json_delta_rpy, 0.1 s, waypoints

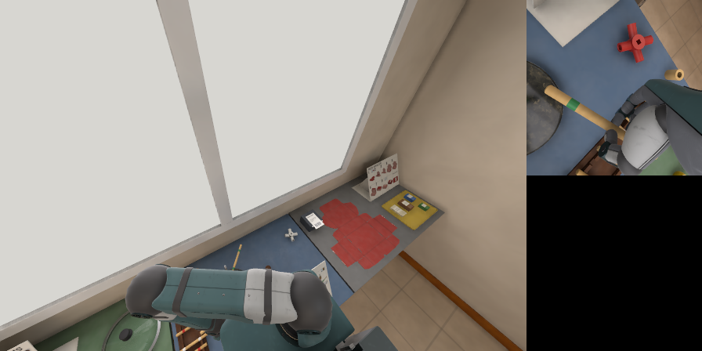R 255 255 137, 68 18 -72, -73 4 -68, 1, tips 18 34 106, 18 57 108, 7 44 64. Base. Camera 13 134 1166, 65 -35 -67, -48 -88 0

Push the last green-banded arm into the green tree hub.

{"arm": {"position": {"x": 5.7, "y": -5.0, "z": 16.6}, "rotation": {"roll": -5.3, "pitch": -1.0, "yaw": 24.9}, "thumb": {"thumb_x": -0.5, "thumb_y": 3.2, "thumb_z": -1.5}, "index": {"index_x": 0.5, "index_y": -3.5, "index_z": -1.7}, "middle": {"middle_x": 0.0, "middle_y": 0.1, "middle_z": 0.1}}, "base": {"forward": 1.0, "left": 0.0, "turn_left": 0.0}}
